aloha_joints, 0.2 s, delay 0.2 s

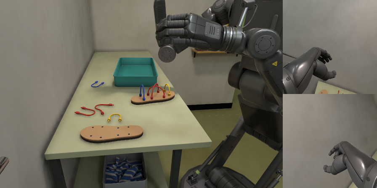R joints 38 31 23 125 11 -81 74, 479 -472 524, 96 14 -24, 21 -93 29, 25, tips 15 17 125, 15 71 126, 6 43 74, -10 40 67, -21 39 59. L joints 24 14 -20 125 27 -44 60, 480 11 392, 38 -89 -26, -84 -21 -50, 41, tips 15 -18 125, 21 -74 126, 4 -74 125, -12 -74 122, -27 -76 109. Torso joints 380. Base. Camera 778 453 454, -40 -81 -42, -90 44 1
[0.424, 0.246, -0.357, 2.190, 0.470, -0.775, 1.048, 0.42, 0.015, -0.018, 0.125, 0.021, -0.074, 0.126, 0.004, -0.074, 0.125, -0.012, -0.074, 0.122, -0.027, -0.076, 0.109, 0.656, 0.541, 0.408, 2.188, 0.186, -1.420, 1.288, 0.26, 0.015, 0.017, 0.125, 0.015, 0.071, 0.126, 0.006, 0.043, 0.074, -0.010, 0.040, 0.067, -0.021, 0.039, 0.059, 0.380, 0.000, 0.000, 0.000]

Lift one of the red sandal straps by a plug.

[0.461, 0.305, -0.473, 2.048, 0.456, -0.578, 0.875, 0.31, 0.015, -0.024, 0.125, 0.021, -0.068, 0.126, 0.004, -0.069, 0.125, -0.012, -0.069, 0.122, -0.027, -0.071, 0.109, 0.430, 0.591, 0.434, 2.139, 0.385, -1.172, 1.038, 0.16, 0.015, 0.024, 0.125, 0.015, 0.068, 0.126, 0.005, 0.043, 0.074, -0.010, 0.040, 0.066, -0.021, 0.039, 0.060, 0.380, 0.000, 0.000, 0.000]
